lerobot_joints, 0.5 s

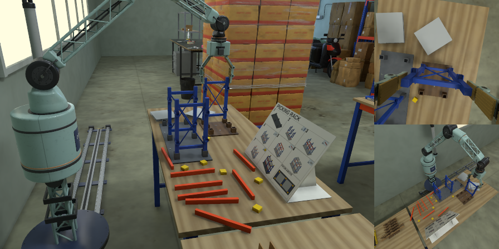R joints -5 46 73 0 61 -81, 960 74 279, 0 0 -100, 100 -9 0, 157. Torso joints 221. Base. Camera 294 -1469 658, 28 89 -37, 96 -29 1
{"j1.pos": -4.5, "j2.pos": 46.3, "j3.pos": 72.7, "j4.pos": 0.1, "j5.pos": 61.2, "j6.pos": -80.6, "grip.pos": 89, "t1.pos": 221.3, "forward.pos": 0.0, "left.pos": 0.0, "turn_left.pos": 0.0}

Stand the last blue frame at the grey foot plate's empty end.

{"j1.pos": -4.8, "j2.pos": 42.8, "j3.pos": 72.9, "j4.pos": 0.1, "j5.pos": 64.4, "j6.pos": -80.4, "grip.pos": 83, "t1.pos": 221.5, "forward.pos": 0.1, "left.pos": 0.2, "turn_left.pos": 0.0}
